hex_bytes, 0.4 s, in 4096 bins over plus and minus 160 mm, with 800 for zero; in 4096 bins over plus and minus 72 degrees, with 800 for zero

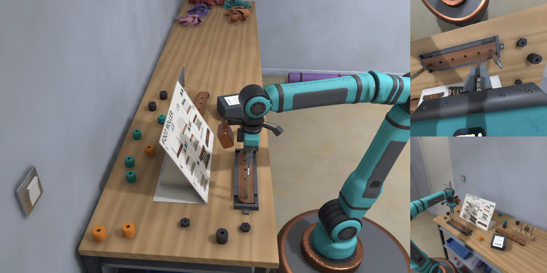R 149 810 1004, 0 100 0, -8 0 -100, 9. Base. Camera 1824, 0 58 81, 100 0 0

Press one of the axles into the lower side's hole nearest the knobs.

80C7FF9058007E7800FFB800800800
